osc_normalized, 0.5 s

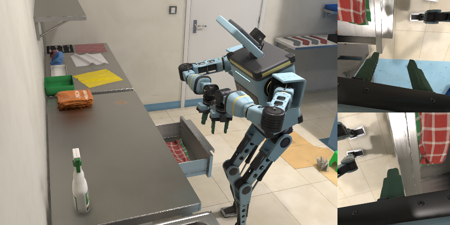R 354 -24 906, 14 0 -99, 99 2 14, 0. L 366 203 976, 1 0 -100, -98 17 -1, 58. Base. Camera 1134 1586 1887, -29 -84 -46, -95 31 3

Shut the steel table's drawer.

[0.000, 0.000, 0.000, 0.000, 0.000, 0.000, 1.00, 0.000, 0.000, 0.000, 0.000, 0.000, 0.000, -0.05, -0.121, 0.000, 0.000]
